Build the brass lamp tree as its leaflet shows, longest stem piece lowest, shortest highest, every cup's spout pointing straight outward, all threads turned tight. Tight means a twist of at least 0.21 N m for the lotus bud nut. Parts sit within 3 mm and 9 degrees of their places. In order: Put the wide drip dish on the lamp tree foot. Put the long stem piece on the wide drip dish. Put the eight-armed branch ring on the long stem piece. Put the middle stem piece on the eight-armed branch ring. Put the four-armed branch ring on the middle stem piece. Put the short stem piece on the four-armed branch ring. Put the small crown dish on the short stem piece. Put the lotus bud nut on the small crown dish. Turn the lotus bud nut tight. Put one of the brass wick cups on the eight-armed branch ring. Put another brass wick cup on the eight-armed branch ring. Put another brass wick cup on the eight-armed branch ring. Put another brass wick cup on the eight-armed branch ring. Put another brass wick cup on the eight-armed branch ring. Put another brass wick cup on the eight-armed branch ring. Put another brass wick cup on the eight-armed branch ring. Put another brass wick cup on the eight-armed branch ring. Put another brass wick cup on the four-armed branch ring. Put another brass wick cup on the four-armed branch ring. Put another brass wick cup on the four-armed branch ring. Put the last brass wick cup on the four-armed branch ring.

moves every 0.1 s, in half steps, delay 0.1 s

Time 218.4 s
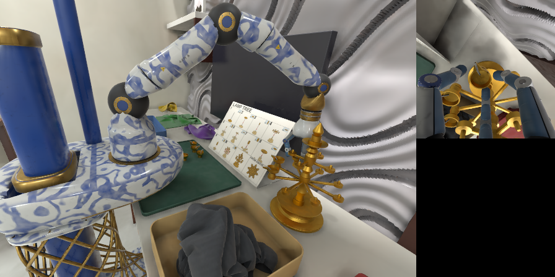C522 R584574396505600503561500421045t500455647i520512647m479512647e508475389

Rt500501500
Ri500500499
hold
R500496500
R501482503
R501464507
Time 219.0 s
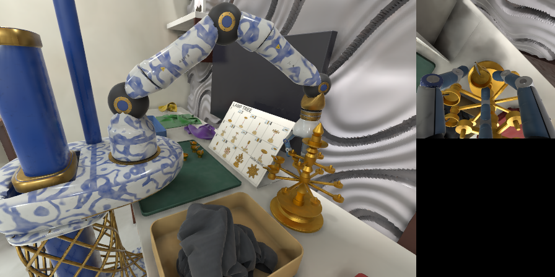C522 R584571396505600503561500421043t500456647i520512646m480511646e508475389

R505444519
R508430527
R504426523
R495428517499496502500
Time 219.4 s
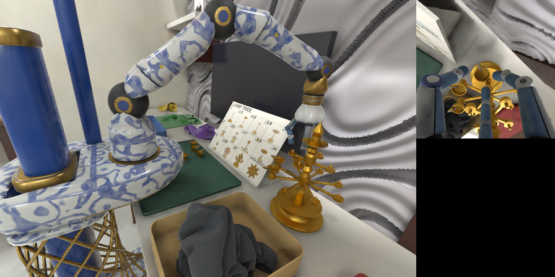C522 R585558401505600503561499421044t500457647i520512646m480511646e505471391

R475450520499484502500
R452478528499474502500
R427506541499462502500
R408524551499452502500e451458499
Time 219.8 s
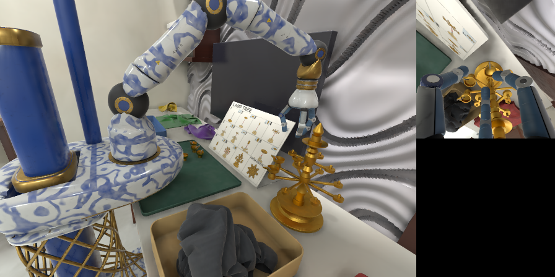C522 R575552407504600503575499434044t500457647i520512646m480511646e497463392

R400536554499448502500
R396542555498448504500
R396546555498448504500
R397548555499448502500
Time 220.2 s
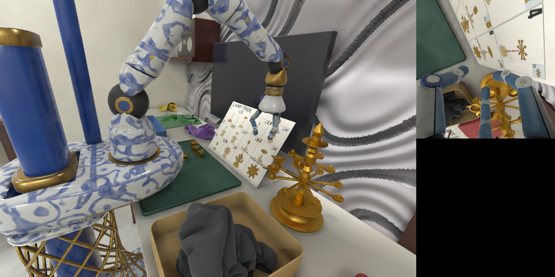C522 R552562419502600503595499469044t500457647i520512646m480511646e486456393

R398548553499448502500
R397546555499448502500
R397546555499448502500
R398546553499448502500
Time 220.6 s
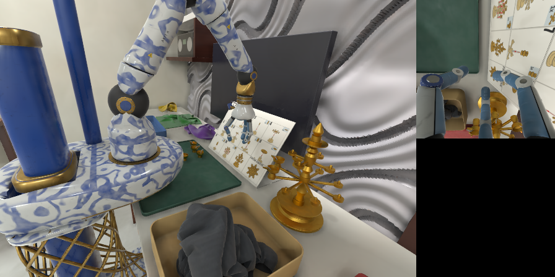C522 R529572430501600502600499508044t500457647i520512646m480511646e480453397

R398548553499446502500
R397548555499448502500
R396548555499448502500
R396548553499448502500
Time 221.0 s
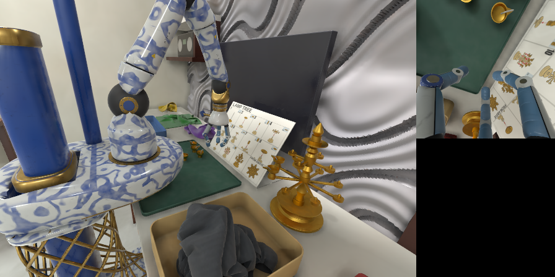C522 R506583442500600501588500548044t500457647i520512646m480511646e479454405

R398548553500448500500
R398548553500448500500
R404544549500452500500
R415540545500458500500
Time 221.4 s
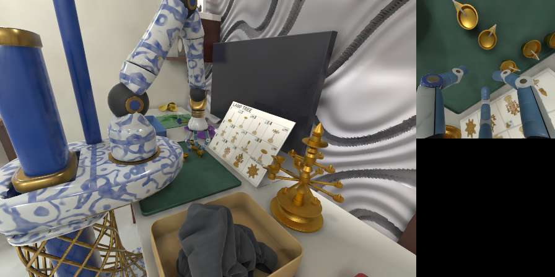C522 R484594453500600500563500578044t500457647i520512646m480511646e476458420

R437530533500468500500
R459518520501480503500
R479508509501490503500
hold
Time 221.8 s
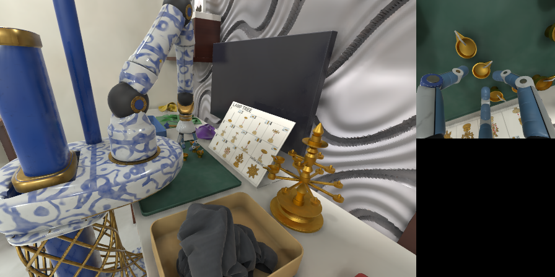C522 R474599458500600500549500587044t500457647i520512646m480511646e473461428

hold
hold
hold
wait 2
R503506499
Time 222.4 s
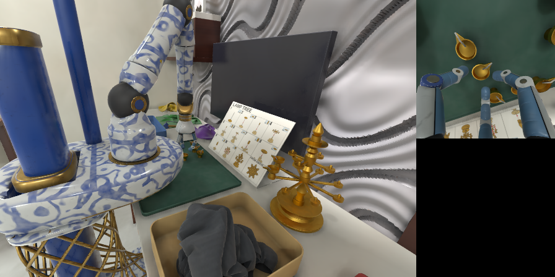C522 R474599458499600500549500587044t500457647i520512646m480511646e473461428

R503512499
R502520501
R501526503
R502524501501500498500
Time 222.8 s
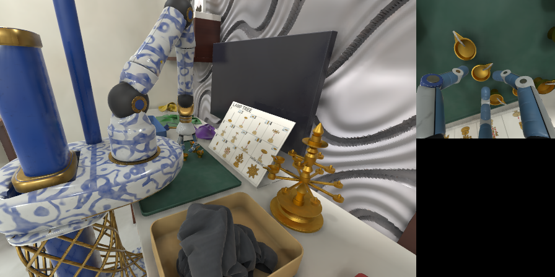C522 R474602458499600500549500587044t500457647i520512646m480511646e473464431

R500520500
R499514497
R500508500
hold
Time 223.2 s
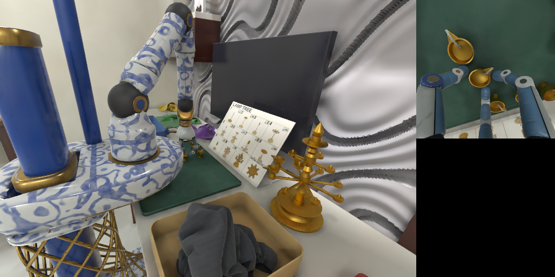C522 R474606458500600500549500587044t500457647i520512646m480511646e473466435

R500500500
hold
hold
Rt500510500i492495500m508495500
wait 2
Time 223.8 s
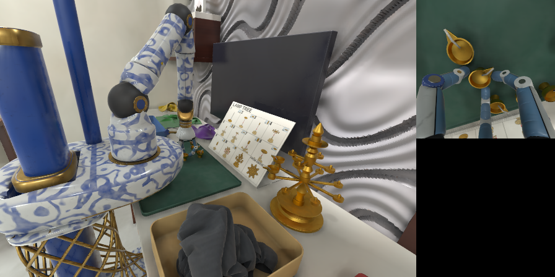C522 R474606458500600500549500587032t500463647i516509647m485509647e473466435

Rt500505499i494496499m505497499
Rt500507498i491495498m507496498
Rt500510498i488493497m509495498
Rt500512497i486491495m511494496
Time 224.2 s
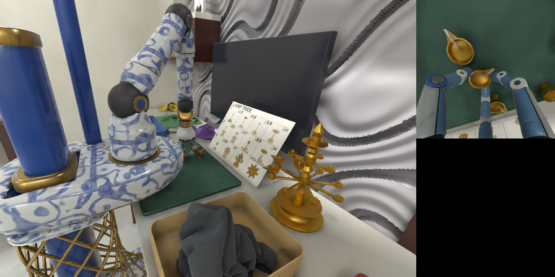C522 R474606459500600500549500587030t500464647i514509649m486508648e473466435

Rt500513497i485489492m514493494
Rt500514496i485488491m515491491
hold
hold
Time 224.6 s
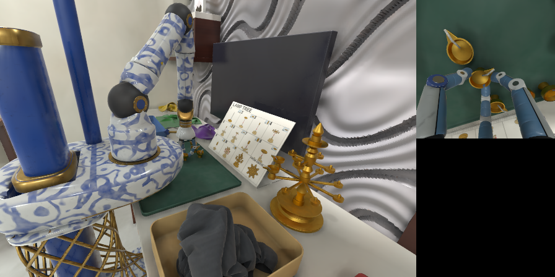C522 R474606459500600500549500587029t500464647i514509649m486508648e473466435

R501482498
R505462493500498500500e513474458
R520448478497492501500e525466433
R536440461495484502500e528464416
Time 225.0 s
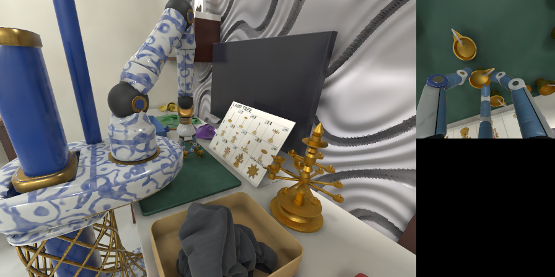C522 R476599456500600500546500589029t500464647i514508649m486508648e475461426

R553442439494476504500e530468406
R568450424491472505500e525474407
R575458416490468504500e517480412
R575462412490466503500e507482421
